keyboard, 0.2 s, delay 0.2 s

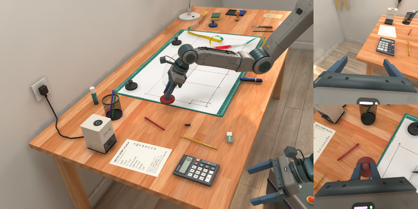R -34 735 1110, -50 86 -6, -12 0 99, 25. L 212 735 570, -86 50 13, 17 5 98, 110. Camera 832, -6 58 81, 99 11 0

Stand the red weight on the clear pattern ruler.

R> d13 r1 w45 e3 x25
